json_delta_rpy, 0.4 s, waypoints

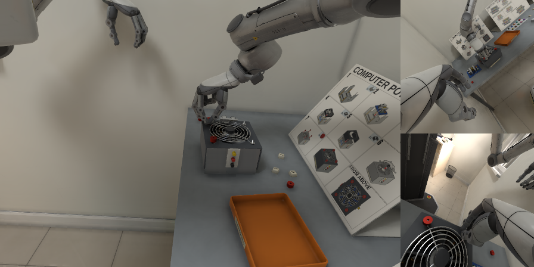R 530 -69 108, -2 4 -100, -50 86 4, 0, tips 17 43 133, 25 54 133, 7 63 134, -11 46 60. L 502 256 271, 0 0 -100, -56 83 0, 49, tips 13 -18 134, 25 -84 135, 6 -84 135, -11 -84 131. Base. Camera -1 -447 438, 69 52 -50, 63 -77 7

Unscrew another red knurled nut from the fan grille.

{"right": {"position": {"x": 0.2, "y": 3.0, "z": 4.8}, "rotation": {"roll": 0.0, "pitch": 0.4, "yaw": 14.1}, "thumb": {"thumb_x": 1.0, "thumb_y": 11.0, "thumb_z": -4.0}, "index": {"index_x": -1.0, "index_y": -3.0, "index_z": -1.0}, "middle": {"middle_x": 0.0, "middle_y": -4.8, "middle_z": -1.8}, "ring": {"ring_x": 0.0, "ring_y": -0.8, "ring_z": 0.4}}, "left": {"position": {"x": 0.5, "y": 1.8, "z": -0.9}, "rotation": {"roll": -0.1, "pitch": 0.0, "yaw": 0.0}, "grip": 0.48, "thumb": {"thumb_x": -0.2, "thumb_y": 0.3, "thumb_z": 0.0}, "index": {"index_x": 0.0, "index_y": 0.0, "index_z": -0.3}, "middle": {"middle_x": 0.5, "middle_y": 0.0, "middle_z": 0.1}, "ring": {"ring_x": 0.0, "ring_y": 0.5, "ring_z": 0.0}}, "base": {"forward": 0.0, "left": 0.1, "turn_left": 0.0}}
